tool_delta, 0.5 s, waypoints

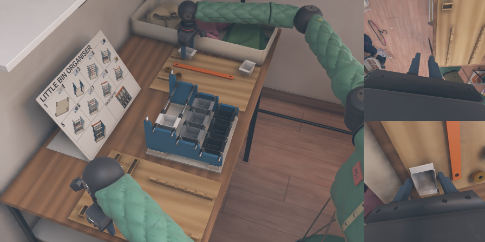R 22 1069 1448, 0 100 0, -45 0 -89, 68. L -170 878 468, 0 100 0, 60 1 80, 22. Camera 1105, 0 73 69, 100 0 0

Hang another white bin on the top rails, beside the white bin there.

R499501500500500500480 L500500500500500500500
